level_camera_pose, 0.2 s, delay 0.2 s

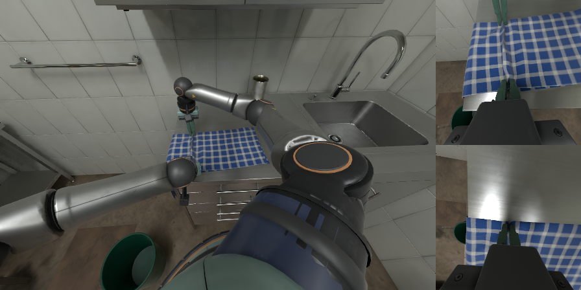R -121 475 502, 1 100 1, 99 -1 11, 4. L -99 472 307, -5 81 58, 100 0 10, 6. Head -48 48. Camera 1399, 0 74 67, 100 0 0
R470619375501600501599499511004 L475618327495581558600500510006 E500500

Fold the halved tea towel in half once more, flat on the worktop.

R470618375500600501599500511006 L475618327494582558600500510004
